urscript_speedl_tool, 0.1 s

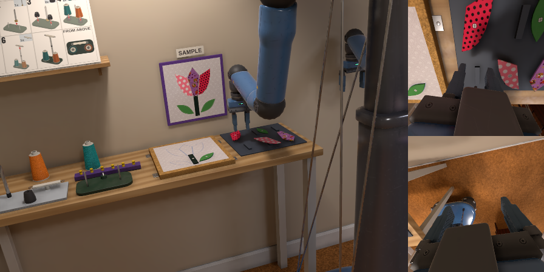R 637 473 1730, 0 100 0, 96 0 28, 94. L 101 535 1503, 0 100 0, 100 0 9, 40. Base. Camera 614, -4 35 94, 99 10 0

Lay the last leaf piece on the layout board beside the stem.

speedl(in_tool([0.000, 0.000, 0.000, 0.00, 0.00, 0.00]), a=5) # right
rq_move(0) # right
speedl(in_tool([0.116, 0.198, 0.001, -0.01, 0.02, -0.95]), a=5) # left
rq_move(146) # left
set_base([0.000, 0.000, 0.00])
